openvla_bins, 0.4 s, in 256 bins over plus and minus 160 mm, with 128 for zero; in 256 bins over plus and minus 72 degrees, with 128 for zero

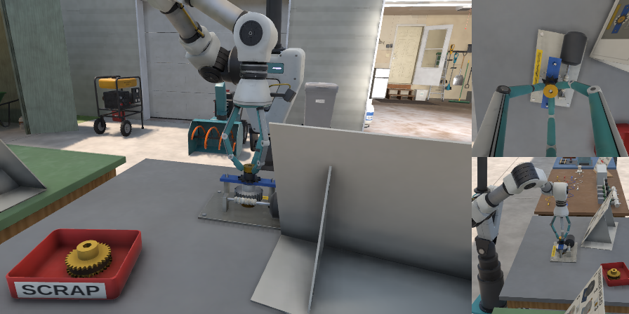R 33 23 689, -3 95 31, -54 25 -80, 26, tips 0 -19 199, 18 9 199, -15 11 198. Base. Camera 340, 3 -95 -31

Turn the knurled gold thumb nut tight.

128 128 128 128 128 128 47 128 119 130 140 132 130 121 137 131 128 128 128
